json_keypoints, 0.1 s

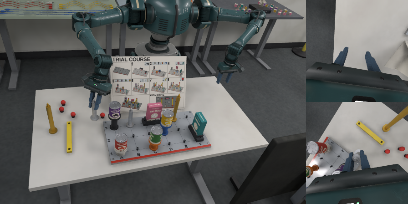R 527 -506 167, 30 -26 -92, -66 -75 -1, 19. L 402 254 140, -1 0 -100, 1 -100 0, 52. Base. Camera 1367 -590 934, -70 31 -65, 30 95 12
{"right": {"points": [490.9, -475.3, 277.4, 540.1, -491.5, 167.4, 514.3, -521.0, 167.2]}, "left": {"points": [403.3, 254.0, 260.0, 403.0, 218.2, 139.9, 402.0, 290.5, 140.1]}, "base": [0.0, 0.0, 0.000]}

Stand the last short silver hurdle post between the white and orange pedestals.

{"right": {"points": [530.7, -453.5, 301.9, 575.2, -475.9, 192.3, 562.5, -491.6, 192.2]}, "left": {"points": [403.2, 254.2, 260.0, 402.9, 218.3, 140.0, 402.0, 290.6, 140.1]}, "base": [0.0, -0.2, 0.000]}
